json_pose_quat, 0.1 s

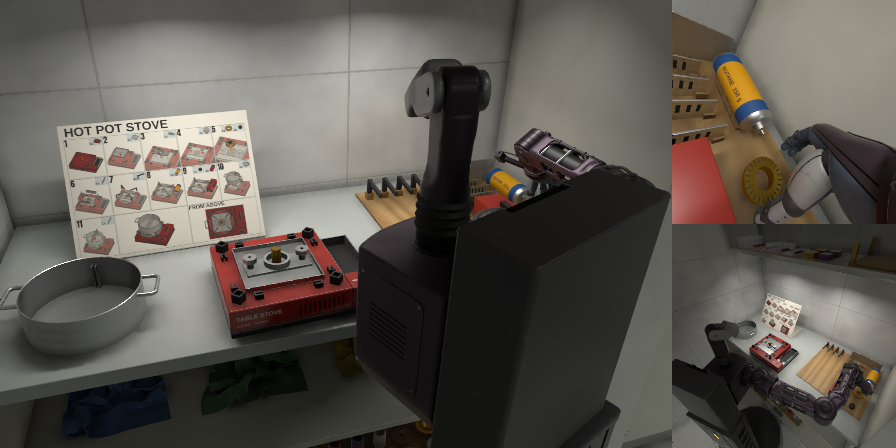R 307 -658 57, 0 0 -100, 10 -100 0, 72, tips 13 -3 105, 20 81 105, 5 82 105, -9 34 55, -18 33 50. Base. Camera -339 466 643, 69 -55 -47, -62 -79 1
{"arm": {"position": [0.307, -0.658, 0.057], "rotation": [0.002, 0.999, 0.049, -0.001], "gripper": 0.072, "thumb": [0.013, -0.003, 0.105], "index": [0.020, 0.081, 0.105], "middle": [0.005, 0.082, 0.105], "ring": [-0.009, 0.034, 0.055], "little": [-0.018, 0.033, 0.050]}, "base": [0.000, 0.000, 0.000]}

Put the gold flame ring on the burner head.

{"arm": {"position": [0.308, -0.658, 0.055], "rotation": [0.002, 0.999, 0.051, -0.001], "gripper": 0.071, "middle": [0.005, 0.081, 0.105], "little": [-0.018, 0.033, 0.051]}}
